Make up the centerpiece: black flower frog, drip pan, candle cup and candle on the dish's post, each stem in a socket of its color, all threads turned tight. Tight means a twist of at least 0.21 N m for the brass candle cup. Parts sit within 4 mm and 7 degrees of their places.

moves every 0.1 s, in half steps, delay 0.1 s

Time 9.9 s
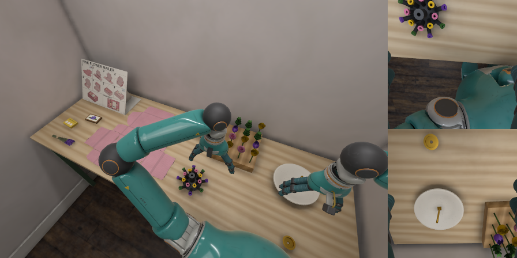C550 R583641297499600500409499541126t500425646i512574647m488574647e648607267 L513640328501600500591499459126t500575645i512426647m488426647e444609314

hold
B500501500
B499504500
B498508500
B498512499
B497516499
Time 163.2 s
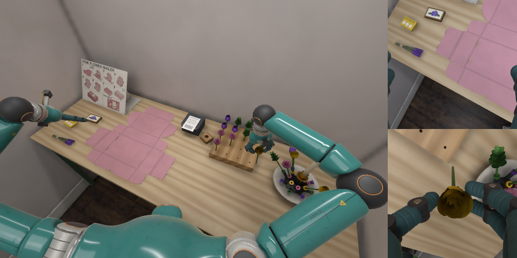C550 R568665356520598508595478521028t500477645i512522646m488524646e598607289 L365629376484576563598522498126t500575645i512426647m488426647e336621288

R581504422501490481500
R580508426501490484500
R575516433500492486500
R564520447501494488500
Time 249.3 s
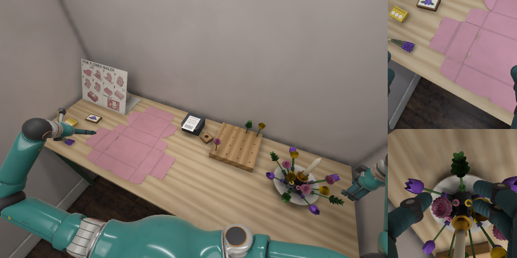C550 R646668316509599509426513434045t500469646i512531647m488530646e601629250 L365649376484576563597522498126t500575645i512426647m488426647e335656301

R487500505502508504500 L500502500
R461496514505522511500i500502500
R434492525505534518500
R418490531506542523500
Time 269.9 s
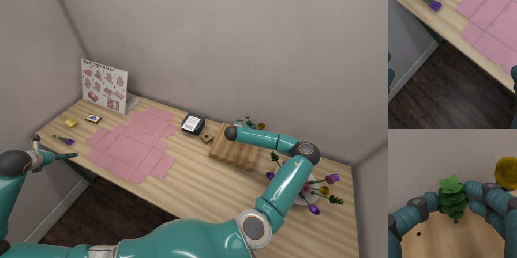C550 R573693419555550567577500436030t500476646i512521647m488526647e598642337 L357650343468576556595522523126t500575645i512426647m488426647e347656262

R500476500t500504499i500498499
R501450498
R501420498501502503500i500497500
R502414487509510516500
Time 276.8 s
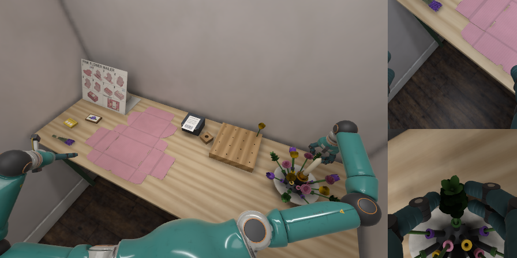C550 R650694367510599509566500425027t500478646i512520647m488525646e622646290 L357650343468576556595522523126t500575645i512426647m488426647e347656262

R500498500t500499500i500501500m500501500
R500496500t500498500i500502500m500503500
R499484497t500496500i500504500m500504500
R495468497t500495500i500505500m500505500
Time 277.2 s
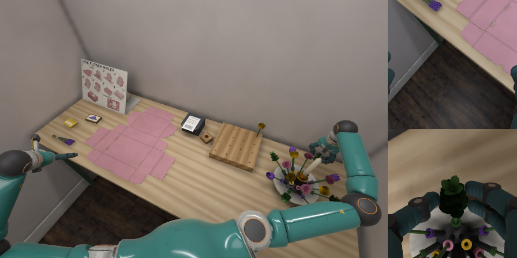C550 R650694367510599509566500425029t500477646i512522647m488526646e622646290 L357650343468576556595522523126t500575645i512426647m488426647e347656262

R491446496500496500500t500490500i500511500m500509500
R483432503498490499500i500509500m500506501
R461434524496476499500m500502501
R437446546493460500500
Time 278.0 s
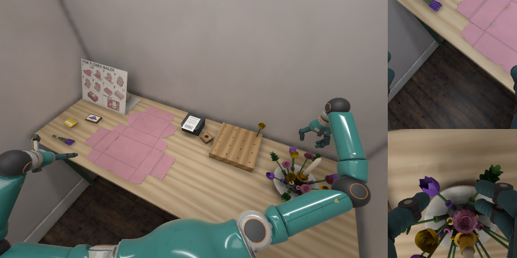C550 R633674378508599507589496455050t500466646i512533647m488533647e618641304 L357650343468576556595522523126t500575645i512426647m488426647e347656262

R420484566493438503500e463478567
R420486566494438501500
R420486566494438501500
R420490566493438503500
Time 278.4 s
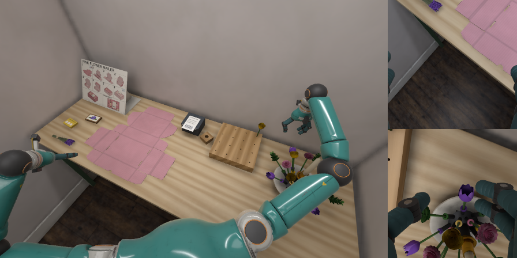C550 R615670391504600504600496499050t500466646i512533647m488533647e610636318 L357650343468576556595522523126t500575645i512426647m488426647e347656262

R419492568495440504500
R419494568498444503500
R425504563498452503500
R438512552498462503500
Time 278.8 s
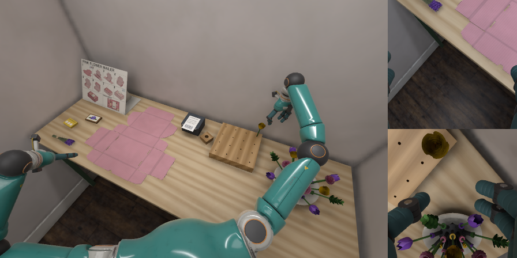C550 R598668406501600501591498542050t500466646i512533647m488533647e597634334 L357650343468576556595522523126t500575645i512426647m488426647e347656262

R462514530499476502500
R485512511500488500500e488496506
R499506502e499496497
hold
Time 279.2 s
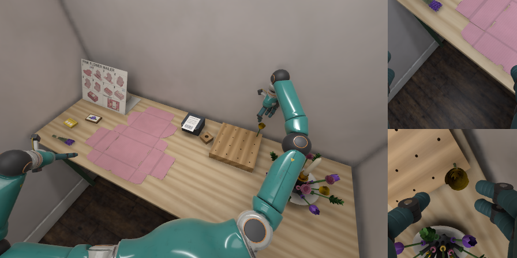C550 R588671413500600499581500559050t500466646i512533647m488533647e589634341 L357650343468576556595522523126t500575645i512426647m488426647e347656262

hold
hold
R502510501t500503499i500498499m500498499
R502520501t500511497i500492498m500492498
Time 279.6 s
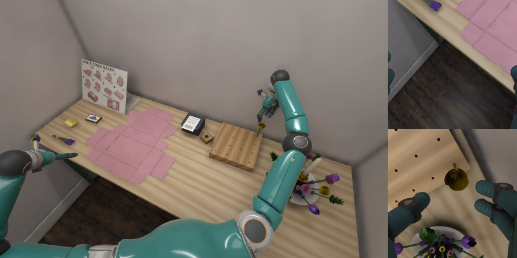C550 R589672413500600500581500559049t500467646i512533647m488532647e589635341 L357650343468576557595522523126t500575645i512426647m488426647e347656262

R503528502t500504499i500497499m500497499
R505534503t500511498i500491499m500491499
R502540504502500501500t500496501i500501501m500501501
R500542500
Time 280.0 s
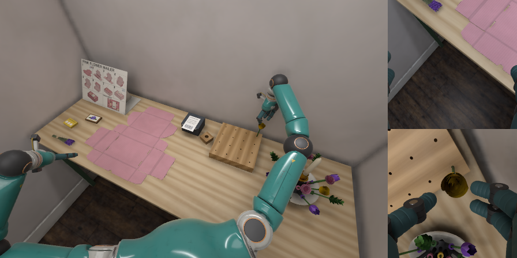C550 R589679414500600500581500559033t500476644i512526645m488525645e592638341 L357650343468576556595522523126t500575645i512426647m488426647e347656262

R500542500m500504501
R502538501
R500530500
R500522500
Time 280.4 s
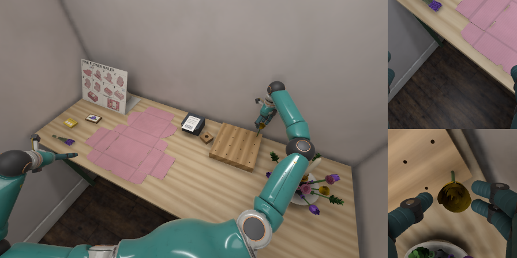C550 R589687414500600500581500559042t500469645i512529646m488529646e595641340 L357650343468576556595522523126t500575645i512426647m488426647e347656262

R500512500
hold
R500500500
hold
Rt500503500i500496500m500496500
Rt500504500m500495500
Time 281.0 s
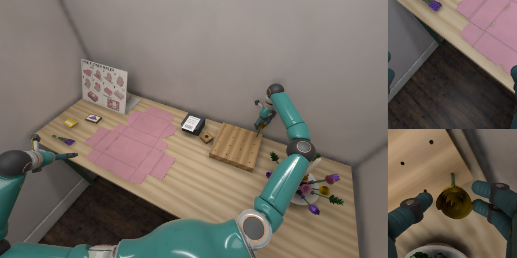C550 R589689414500600500581500559042t500469645i512529646m488529646e595641339 L357650343468576556595522523126t500575645i512426647m488426647e347656262

Ri500496500
Rt500504500i500496500m500495500
Rt500504500i500496500m500495500
Ri500496500
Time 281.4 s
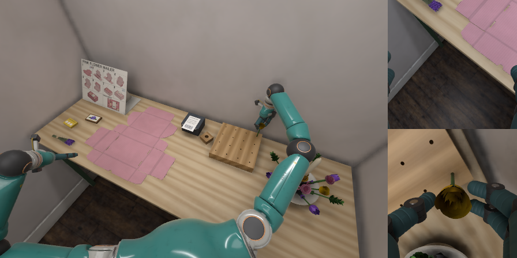C550 R589689414500600500581500559033t500474645i512524646m488524647e595641339 L357650343468576556595522523126t500575645i512426647m488426647e347656262

Rt500498500i500496500m500501500
Rt500501500i500499500m500498500
R500498500t500504499m500497499
R500484500
R499464502i500499499
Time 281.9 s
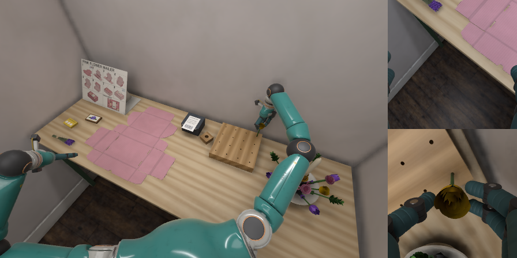C550 R589689414500600500581500559031t500474645i512522647m488523647e595641339 L357650343468576556595522523126t500575645i512426647m488426647e347656262

R498432499
R496408495e472460505
R478410472507500500500
R459424447515500503500
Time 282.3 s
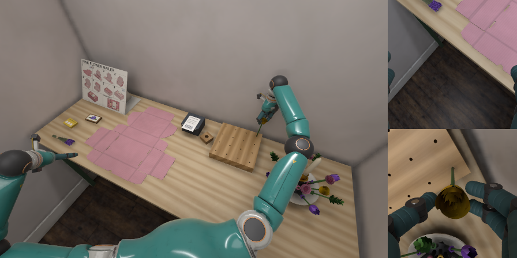C550 R589675413500600501581500559030t500475645i512522646m488522647e591636341 L357650343468576556595522523126t500575645i512426647m488426647e347656262

R451440427519500504500
R446452424519500504500
R455468442513500502500
R469482464507500500500
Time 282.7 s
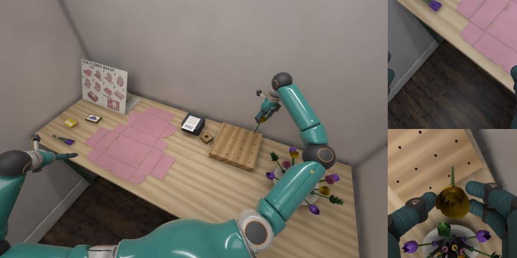C550 R578660399498599515580493559030t500475645i512522646m488522646e604632325 L357650343468576557595522523126t500575645i512426647m488426647e347656262

R485492483503500502500
hold
hold
hold
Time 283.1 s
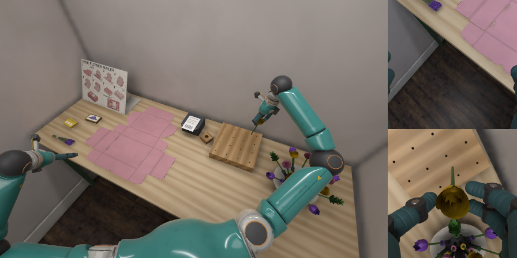C550 R575659395497598518581492559030t500475645i512522646m488522646e606632323 L357650343468576556595522523126t500575645i512426647m488426647e347656262

R497500501 L500498500
R498488499e499498504 L501488498e501490498
R501468498e500490507 L499470497502500501500e500470493
R502450497503500499500e498476506 L501452496e503450485
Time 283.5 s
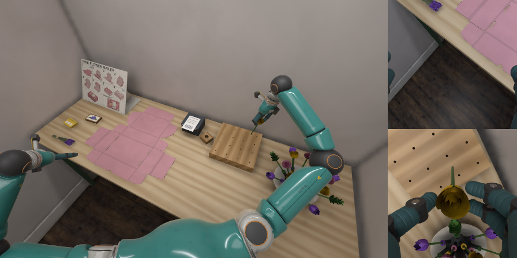C550 R575658395497598517581492559030t500475645i512522646m488522646e605632324 L357649343468576557595522523126t500575645i512426647m488426647e347655262

R502440497e494474508 L501444496503500499500e504436483
R499442497e492472512 L499446497e505434482
R498446499e494466505 L500446500e506430477
R500452500e493464503 L500452500e507428473
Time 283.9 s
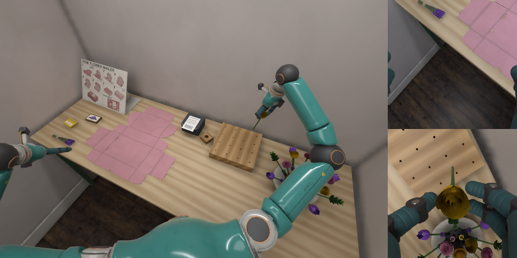C550 R575645395497598519581492559030t500476645i512522646m488522646e604627326 L357637342468575558595522523126t500575645i512426647m488426647e348642259

R502460501e491468503 L500458500e507426468
R499474504e491474503 L501474503497500501500e509424462
R498496506498502499500e490494508 L498494506e508438467
R498512506e492510512 L498508506e504474483
